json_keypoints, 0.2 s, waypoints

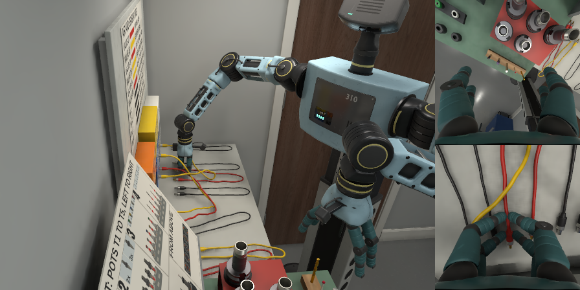R 311 -541 834, -2 2 -100, 61 79 0, 1, tips 19 -9 130, 19 8 130, -19 15 130, -19 -9 130. L 472 269 1175, 0 0 -100, 0 -100 0, 112, tips 19 66 131, 19 -66 131, -19 -66 131, -19 66 131. Base. Camera 952 484 1646, -54 -68 -49, -80 60 5
{"right": {"points": [313.3, -543.1, 954.1, 304.8, -549.3, 834.1, 317.6, -533.0, 834.1], "thumb": [18.7, -8.7, 130.0], "index": [18.6, 8.2, 129.8], "middle": [-18.6, 15.0, 130.0], "ring": [-18.6, -8.8, 129.7]}, "left": {"points": [471.8, 269.3, 1295.3, 471.5, 203.5, 1175.2, 471.5, 335.2, 1175.3], "thumb": [18.6, 66.1, 131.0], "index": [18.6, -66.1, 131.0], "middle": [-18.6, -66.1, 131.0], "ring": [-18.6, 66.1, 131.0]}, "base": [0.0, 0.0, 0.000]}

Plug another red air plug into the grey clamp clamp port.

{"right": {"points": [316.7, -550.6, 989.6, 310.2, -558.0, 869.6, 322.2, -541.9, 869.6], "thumb": [18.7, 8.8, 120.0], "index": [18.6, -18.8, 112.8], "middle": [-18.6, -13.5, 115.0], "ring": [-18.6, 17.2, 113.7]}, "left": {"points": [471.8, 269.5, 1295.0, 471.5, 203.6, 1175.0, 471.5, 335.3, 1175.0]}, "base": [0.2, -0.1, 0.000]}
